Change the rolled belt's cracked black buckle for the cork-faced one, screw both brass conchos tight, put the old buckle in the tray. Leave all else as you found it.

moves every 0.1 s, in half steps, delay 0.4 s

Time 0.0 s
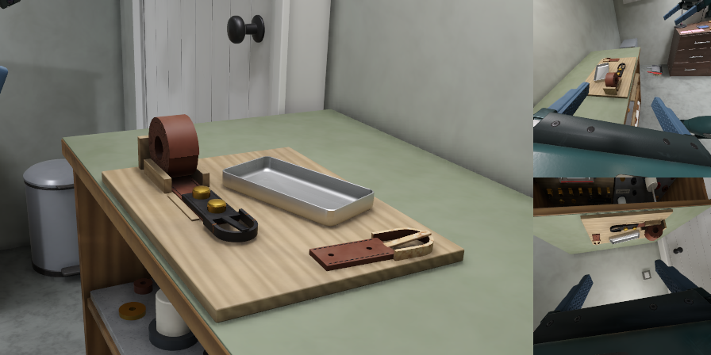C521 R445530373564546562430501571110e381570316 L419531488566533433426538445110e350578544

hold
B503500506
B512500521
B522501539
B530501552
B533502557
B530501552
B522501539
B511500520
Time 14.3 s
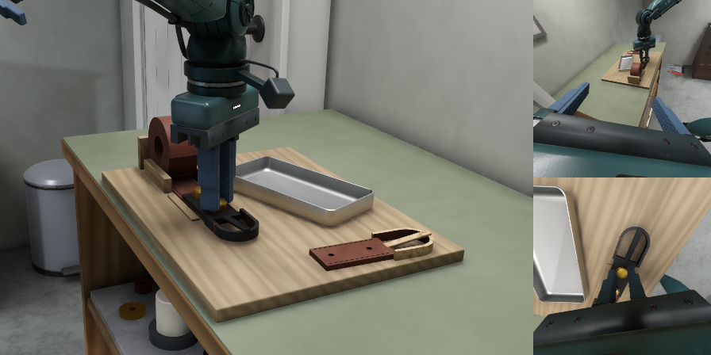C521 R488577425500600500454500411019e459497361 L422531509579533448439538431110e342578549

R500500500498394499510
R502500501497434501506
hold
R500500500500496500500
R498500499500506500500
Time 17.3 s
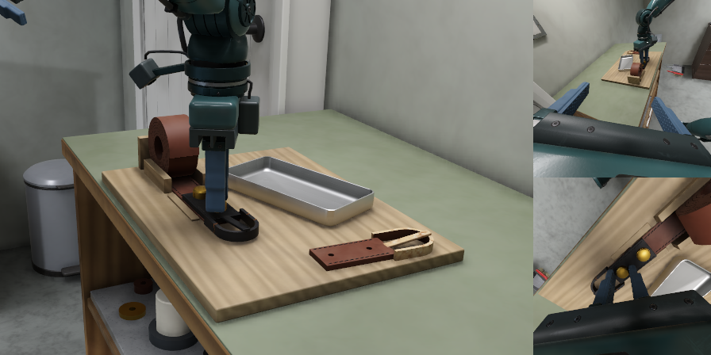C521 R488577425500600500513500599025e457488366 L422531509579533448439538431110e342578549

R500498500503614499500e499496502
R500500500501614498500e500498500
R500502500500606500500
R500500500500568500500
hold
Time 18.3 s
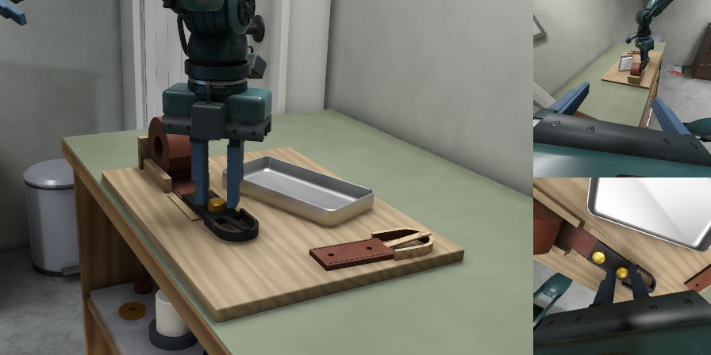C521 R488577425500600500598500480025e456485368 L421531510579533448439538431110e342578549

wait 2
R500500500500454500500
R500500500500408500500
R500500500499386502500e507528479
R500500500499386502500
R500500500500386500500
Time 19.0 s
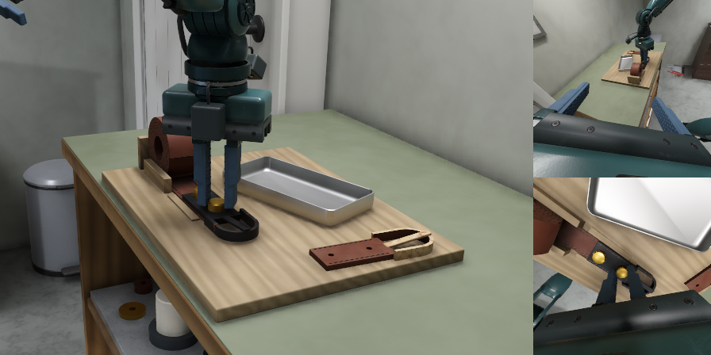C521 R488577425500600500598500480020e456485368 L422531509579533448439538431110e342578549

R500500500500386500500
R500500500498386499500e507522488
R500500500497386501500
R500500500499386502500
R500500500499386502500e503518490
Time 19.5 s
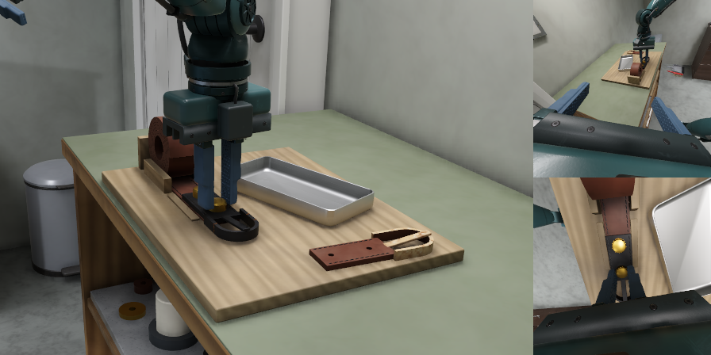C521 R488577425500600500574500567020e457491364 L422531509579533448439538431110e342578550

R500500500498384499500
R500500500498386499500
R500500500498386499500e501496503
R500500500499386502500
R500500500497388501500
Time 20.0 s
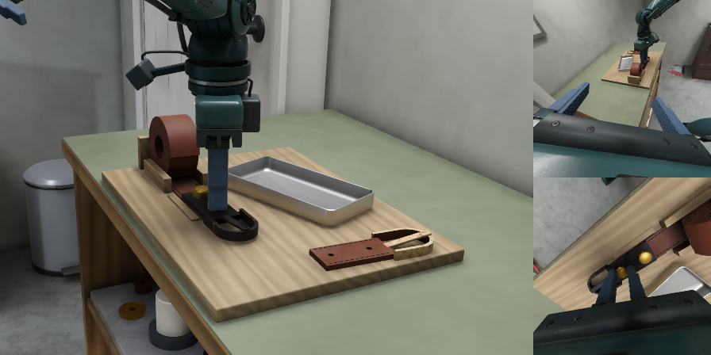C521 R488577425500600500490500600020e459496361 L422531509579533448439538431110e342578549

R500500500498388499500
R500500500500386500500e498498499
R500500500500384500500
R500500500499388502500
R500500500497388501500e499496502
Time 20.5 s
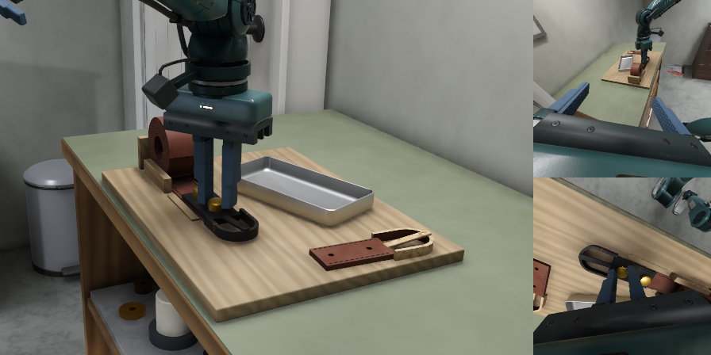C521 R488577425500600500406500533020e459497361 L422531509579533448439538431110e342578549

R500500500498388499500
R500500500500384500500
R500500500499386502500e501498503
R500500500497386501500
R500500500497388501500
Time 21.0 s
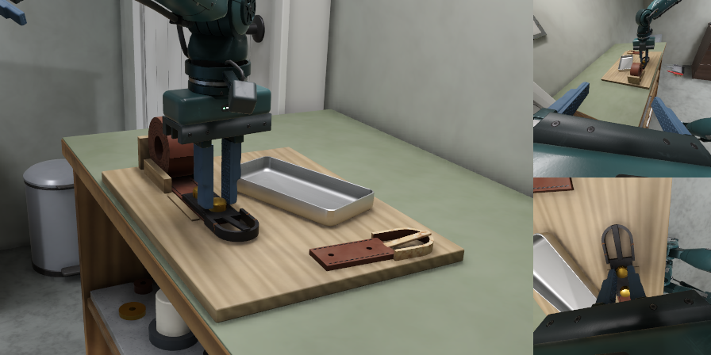C521 R488577425500600500423500436020e459497361 L422531509579533448439538431110e342578549

R500500500499388502500
R500500500500388500500
R500500500498394499510
R500500500498432499506
R502500501498474499500
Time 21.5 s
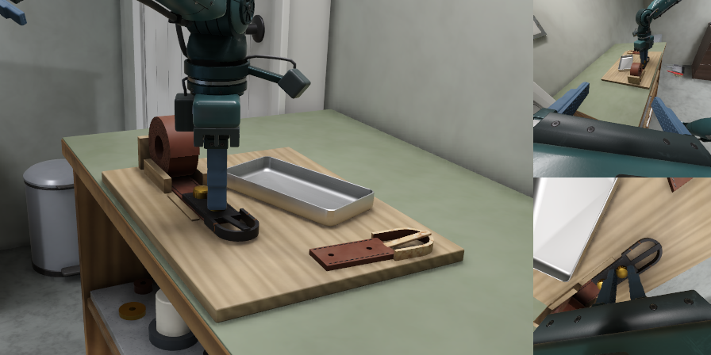C521 R488577425500600500516500401020e459497361 L422531509579533448439538431110e342578549

R502500501500496500500
R500500500500508500500
R498500499500546500500e495480509
R500500500500588500500
R500498500500610500500
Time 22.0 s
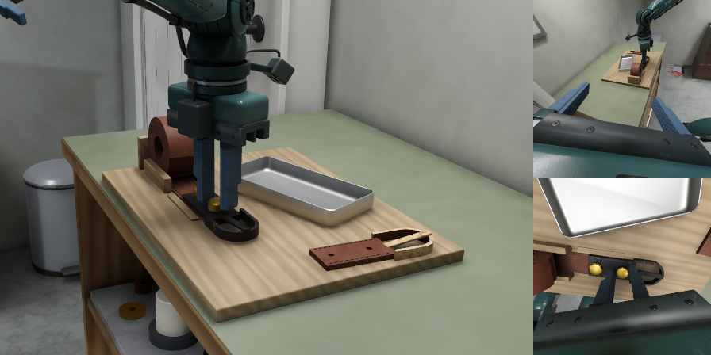C521 R488577425500600500577500436026e459498360 L422531509579533448439538431110e342578549

R500500500503612499500
R500500500503614499500
R500500500500612500500e497490505
R500500500500612500500
R500500500500612500500e497490505
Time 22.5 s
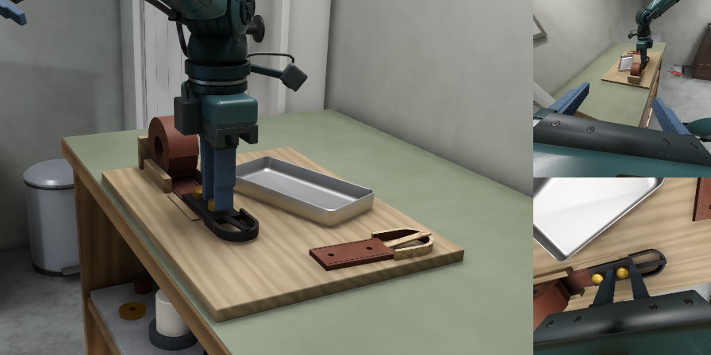C521 R488577426500600500544500410026e458494362 L421531509579533448439538431110e342578549

R500500500501612498500
R501500498501612498500
R500500500501614498500
R500498500502612501500e497490505
R500500500502612501500e502508492
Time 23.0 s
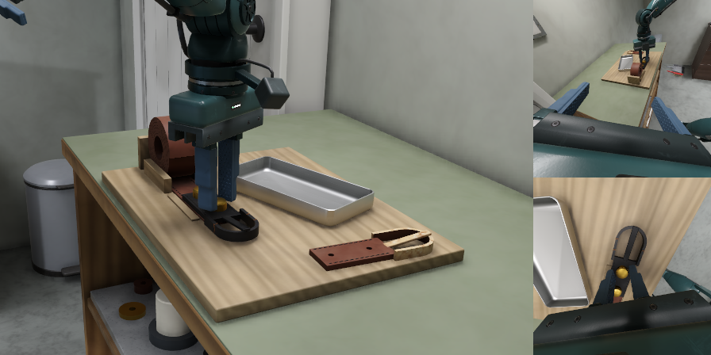C521 R488577425500600500437500422026e457491364 L422531509579533448439538431110e342578550

R501500498501614498500
R500502500501612498500e500500500
R499500502501612498500e501502498
R498500499500612500500e502506496
R500500500500614500500e501502498
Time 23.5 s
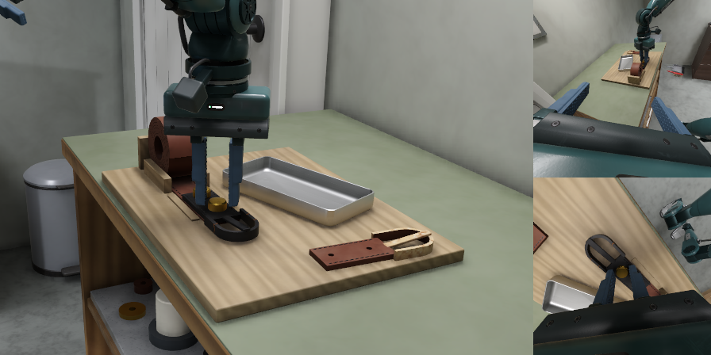C521 R488577426500600500400500503026e457488366 L421531510579533448439538431110e342578549

R500500500503612499500
R500500500501612498500e500498500
R500500500500612500500
R500500500500614500500e501504498
R500500500501614498500
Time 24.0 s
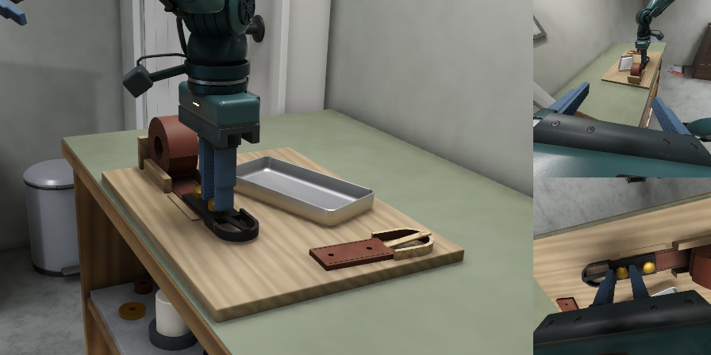C521 R488577425500600500461500592026e457488366 L422531509579533448439538431110e342578549

R500500500500614500500e501506494
R500498500502612501500
R501500498502614501500e496490507
R500500500501614498500
R500500500501604498500e494478519
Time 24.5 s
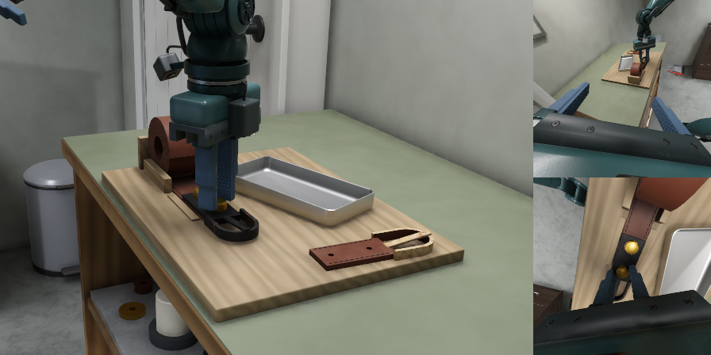C521 R488577425500600500559500581026e456487367 L422531509579533448439538431110e342578549

R500500500500568500500
hold
hold
R500500500500500500484
hold
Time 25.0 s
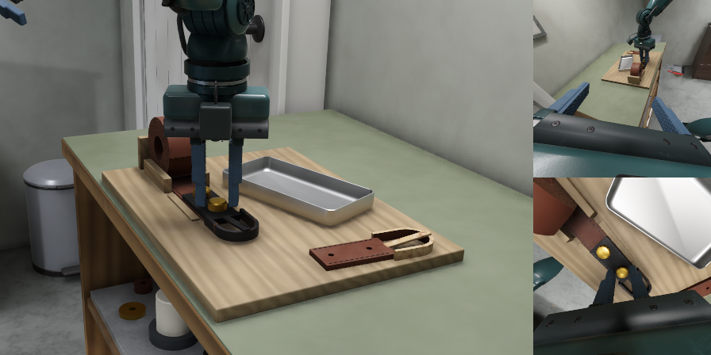C521 R488577425500600500600500494026e455484369 L422531510579533448439538431110e342578549

hold
hold
hold
hold
R500500500500454500500
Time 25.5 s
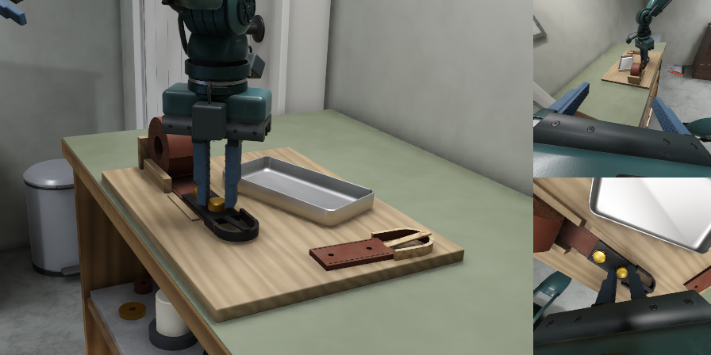C521 R488577425500600500598500482021e455483370 L422531509579533448439538431110e342578549

R500500500500408500500e507524479
R500500500499388502500
R500500500497388501500
R500500500500388500500e507524483
R500500500500388500500
R500500500500388500500
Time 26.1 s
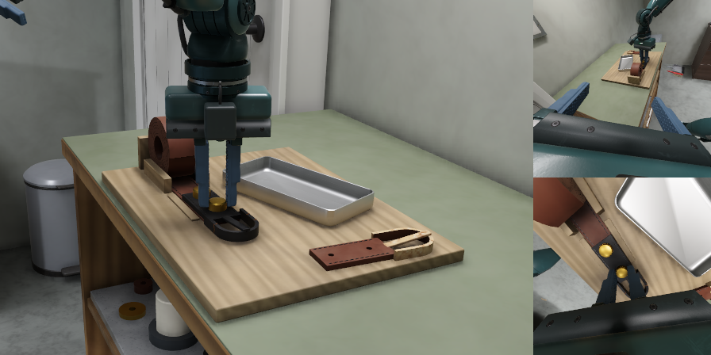C521 R488577425500600500599500514020e456485368 L422531509579533448439538431110e342578549

R500500500497388501500e507522488
R500500500499386502500
R500500500500388500500
R500500500500388500500
R500500500498386499500e504518493
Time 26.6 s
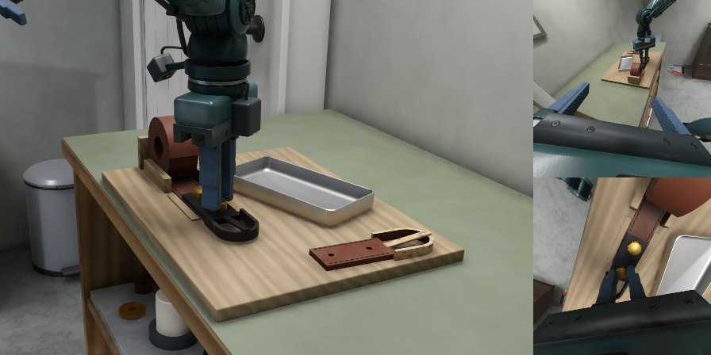C521 R488577425500600500530500595020e457491364 L422531509579533448439538431110e342578549

R500500500497388501500
R500500500497388501500
R500500500498388499500e501496503
R500500500500388500500
R500500500500386500500
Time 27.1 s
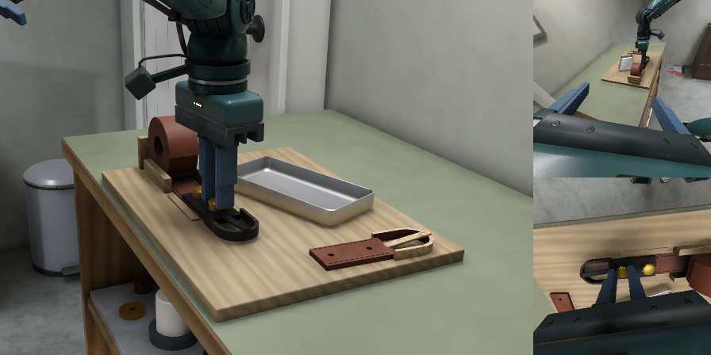C521 R488577425500600500434500575020e458496361 L422531509579533448439538431110e342578549

R500500500499386502500e499498502
R500500500498388499500
R500500500498388499500
R500500500499388502500e500500500
R500500500499388502500
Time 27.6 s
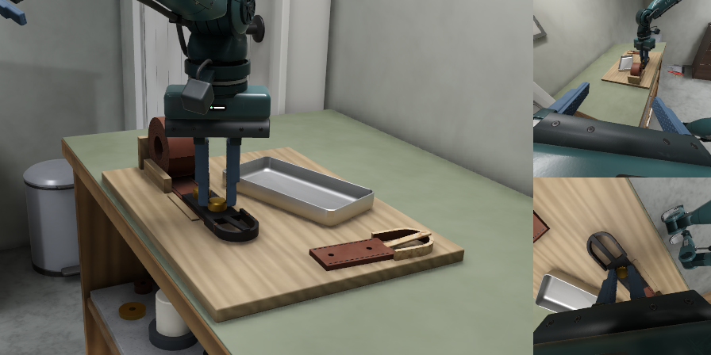C521 R488577425500600500401500483020e459497360 L422531509579533448439538431110e342578549

R500500500500386500500
R500500500500388500500
R500500500497386501500e499490506
R500500500497386501500
R500500500498386499500
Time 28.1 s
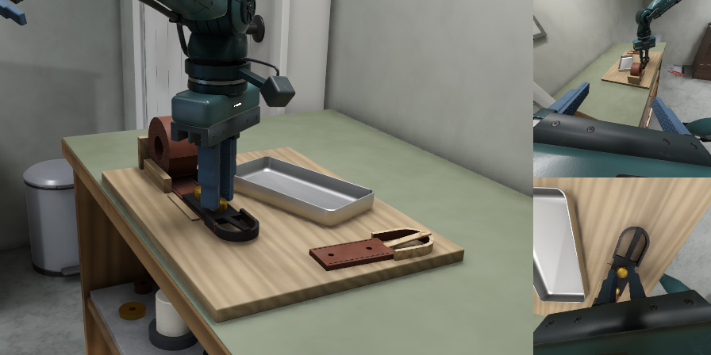C521 R488577425500600500463500407020e459497361 L422531509579533448439538431110e342578549

R502500501500394500510
R502500501498432499506
R500500500498474499500
hold
R500500500500508500500
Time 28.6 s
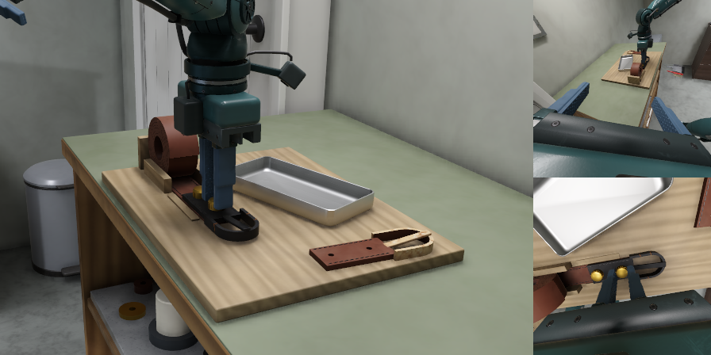C521 R488577425500600501560500420020e459497360 L422531509579533448439538431110e342578549

R500500500500546500500
R500500500500588500500e500492504
R500500500500608500500
R500500500502612501500
R500500500503614499500
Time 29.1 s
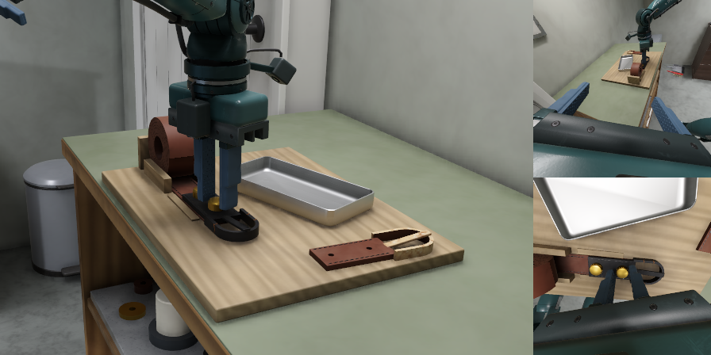C521 R488577425500600500571500430026e459497360 L422531509579533448439538431110e342578549

R500500500501614498500e496486507
R500500500500612500500
R500500500500612500500
R500500500501612498500
R500500500501612498500
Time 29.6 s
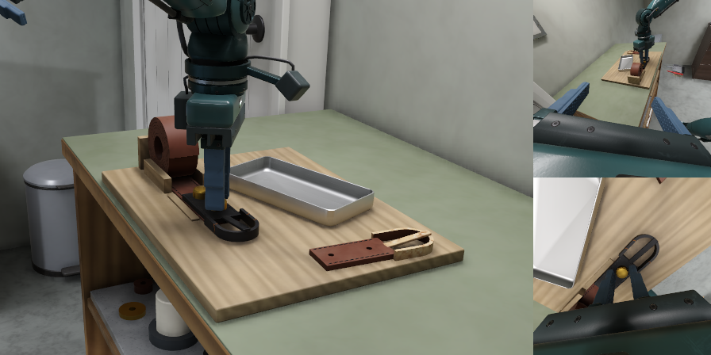C521 R488577425500600500491500400026e458494362 L422531509579533448439538431110e342578549

R500498500503612499500e494484511
R500500500503614499500e496488507
R500500500500614500500e499498502
R500500500500614500500e500500500
R500500500500612500500e501504498
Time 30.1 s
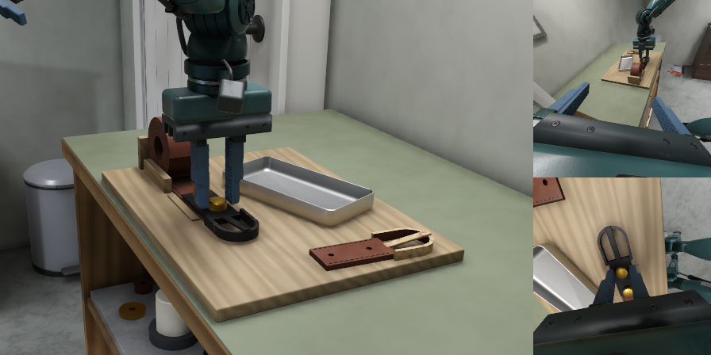C521 R488577425500600500406500465026e457489365 L422531509579533448439538431110e342578549

R500500500501614498500
R500500500501614498500e500500500
R500500500501612498500e501502498
R501500498502614501500e503508495
R500500500502612501500e500500500
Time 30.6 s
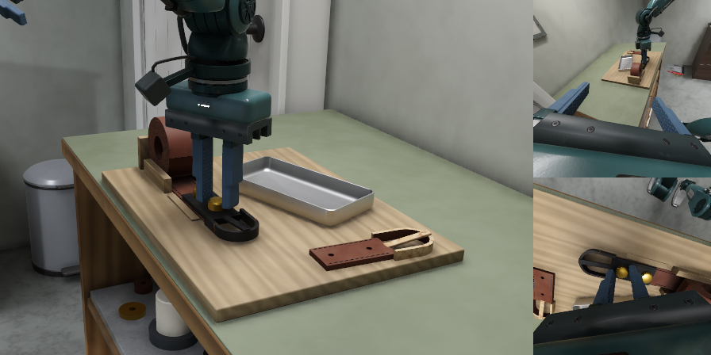C521 R488577425500600500422500563026e457488366 L422531509579533448439538431110e342578549

R500500500500614500500e500500500
R500500500501612498500e499498502
R500500500501614498500e501502498
R500500500500612500500e500500500
R500500500500614500500e500496504
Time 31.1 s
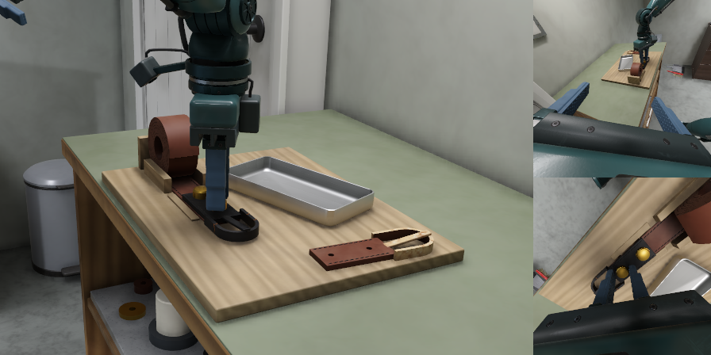C521 R488577425500600500513500599026e457488366 L422531509579533448439538431110e342578549

R500500500500614500500e500500500
R500500500501614498500
R500502500501604498500
R500500500500566500500e496490507
hold
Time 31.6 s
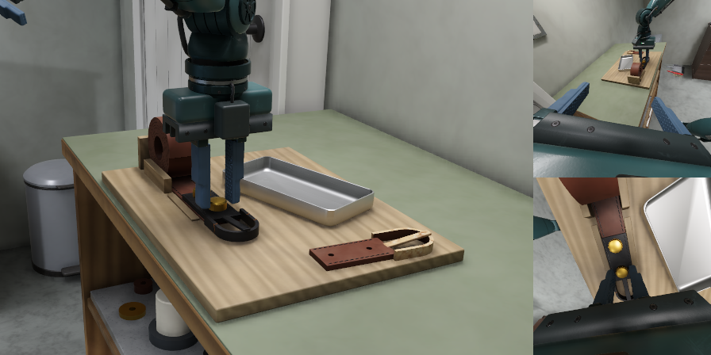C521 R488577425500600500587500549026e456487366 L422531509579533448439538431110e342578549

hold
R500500500500500500484
hold
hold
hold
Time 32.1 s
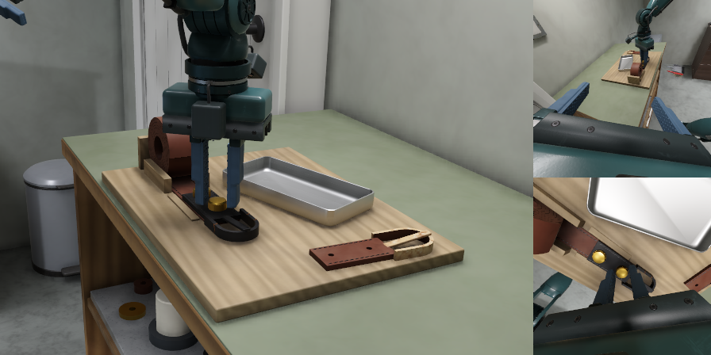C521 R488577425500600500598500480026e456486368 L422531509579533448439538431110e342578549

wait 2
R500500500500454500500
R500500500500408500500
R500500500500388500500
R500500500499386502500e507524483
R499500502499388502500
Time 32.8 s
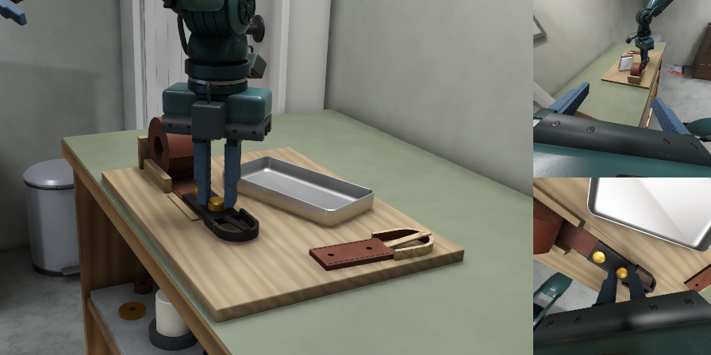C521 R488577425500600500598500480019e456486368 L422531509579533448439538431110e342578549

R499500502500388500500
R499500502500386500500e505520487
R500500500497388501500
R500500500497388501500e506520489
R500500500500386500500
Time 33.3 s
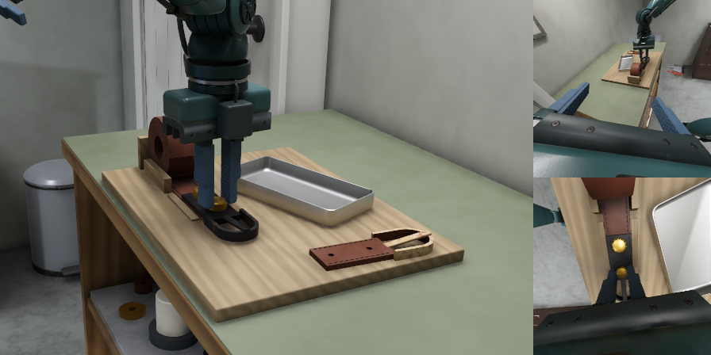C521 R488577425500600500574500567019e457491364 L422531509579533448439538431110e342578549

R500500500500386500500
R500500500498384499500
R500500500497386501500e501500503
R500500500497386501500
R500500500497386501500
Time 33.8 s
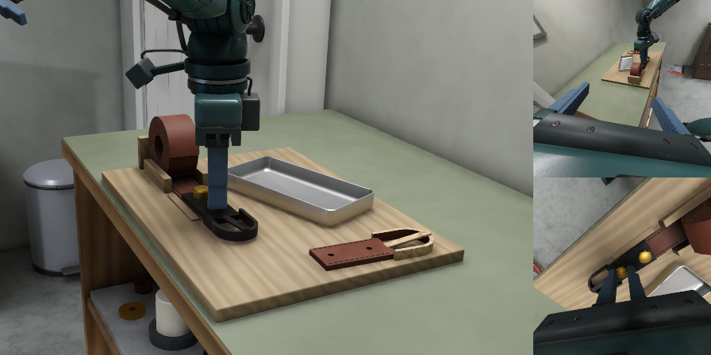C521 R488577425500600500481500598019e459495361 L422531510579533448439538431110e342578549

R501500498500386500500
R501500498500384500500e498496499
R500500500500386500500
R500500500497388501500
R500500500497386501500e501498503
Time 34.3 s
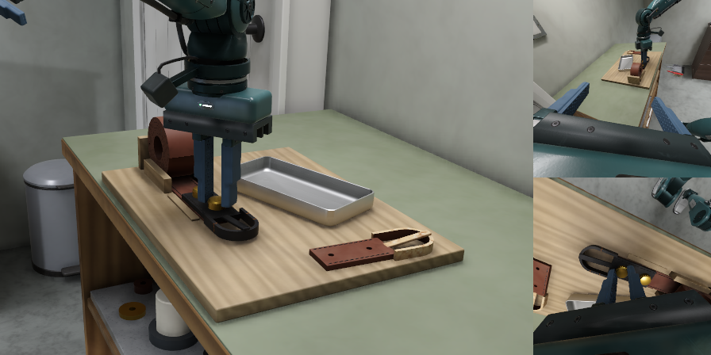C521 R488577426500600500406500534019e459497361 L422531509579533448439538431110e342578549

R500500500500386500500
R500500500500386500500
R500500500499386502500e498494504
R500500500497386501500
R500500500498386499500
